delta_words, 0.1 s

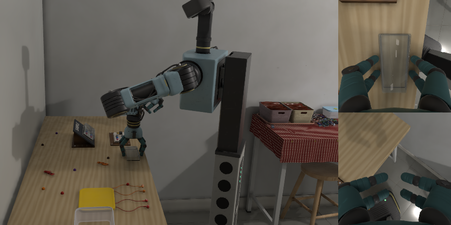R -75 682 2272, -32 91 28, 66 0 75, 21, tips 19 -19 109, 19 18 109, -19 18 109, -19 -18 109. L -131 746 1828, -2 99 12, 99 0 17, 65, tips 19 41 131, 19 -40 131, -19 -41 131, -19 41 132. Base. Camera 765, 2 29 96, 100 -6 0

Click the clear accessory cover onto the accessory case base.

R right 0t500500500i500500500m500500500r500499500 L right 0 close 23t500495499i500509499m500508500r500492499 B500500500
